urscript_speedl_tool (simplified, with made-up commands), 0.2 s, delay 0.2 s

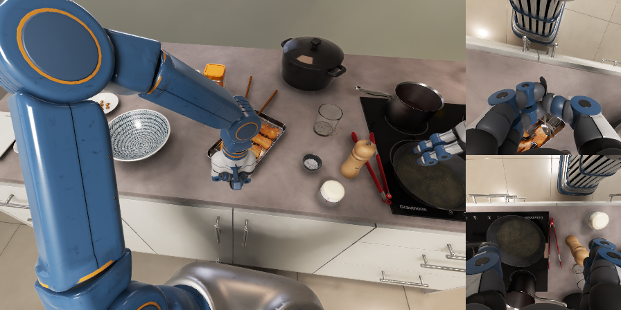R 479 414 294, 0 100 0, -98 0 18, 115, tips 0 -72 116, 15 70 117, -15 70 117. L -4 566 336, -8 100 -3, -99 -8 -13, 0, tips 0 9 106, 15 -8 112, -15 -8 112. Camera 657, 0 81 59, 100 0 0

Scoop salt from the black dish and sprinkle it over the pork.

right: speedl(in_tool([0.000, 0.000, 0.000, 0.00, 0.00, 0.00]), a=5)
right: rq_move(0)
right: set_thumb([0.000, 0.000, 0.000])
right: set_index([0.000, 0.000, 0.000])
right: set_middle([0.000, 0.000, 0.000])
left: speedl(in_tool([-0.052, -0.134, -0.054, -0.63, 0.08, 1.13]), a=5)
left: rq_move(255)
left: set_thumb([0.000, 0.000, 0.000])
left: set_index([0.000, 0.000, 0.000])
left: set_middle([0.000, 0.000, 0.000])
